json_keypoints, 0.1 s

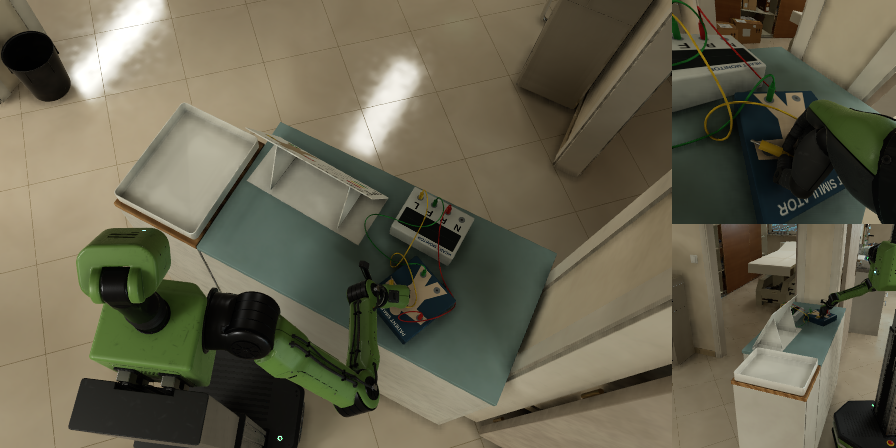R 334 -487 871, 25 5 -97, 8 -100 -3, 0, tips 17 36 106, 19 55 108, 6 43 74, -10 40 66. Base. Camera -171 -323 2526, 39 1 -92, 11 -99 3
{"arm": {"points": [304.1, -493.1, 986.8, 332.9, -476.8, 871.1, 334.5, -496.7, 870.4], "thumb": [17.4, 35.7, 106.3], "index": [18.8, 55.1, 107.7], "middle": [6.1, 43.2, 74.1], "ring": [-10.3, 39.9, 65.7]}, "base": [0.0, 0.0, 0.000]}

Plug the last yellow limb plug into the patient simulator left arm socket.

{"arm": {"points": [304.1, -492.6, 986.3, 333.2, -476.7, 870.5, 334.7, -496.6, 869.9], "thumb": [18.2, 41.0, 103.7], "index": [19.8, 49.1, 104.6], "middle": [6.1, 43.2, 71.2], "ring": [-10.3, 39.9, 62.7]}}
